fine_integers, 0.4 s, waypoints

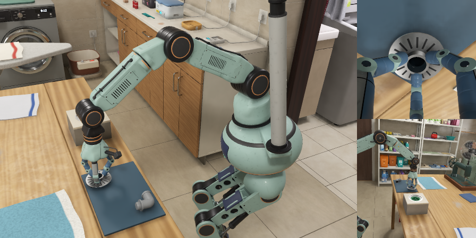R 523 272 35, -1 -1 -100, 82 58 -1, 29, tips 0 -22 146, 20 11 146, -19 11 146. Base. Camera 290 1215 831, -4 -86 -51, -100 3 3
52279,27192,3537,-14389,-27850,179,2912,0,-2248,14581,2026,1130,14585,-1909,1094,14578,0,0,0

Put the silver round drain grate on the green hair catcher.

52436,26861,6048,-14391,-27850,179,1422,0,-844,13930,197,22,13623,-123,51,13561,-4,-2,0
